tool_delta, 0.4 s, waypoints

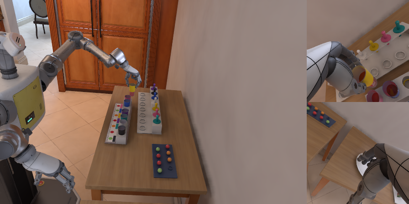R -291 682 516, 0 100 0, 100 0 -6, 104, tips 9 -10 133, 25 112 135, 7 113 135, -11 113 131. L -79 703 1363, 0 100 0, -100 0 -2, 35, tips 14 -23 134, 25 -75 135, 7 -75 135, -11 -46 61. Base. Camera 908, 5 52 85, 100 -10 0

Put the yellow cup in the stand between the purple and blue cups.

R500500500500500500500 L582528504500500502485t500487497i499506499m500507498r500499500 B500500500
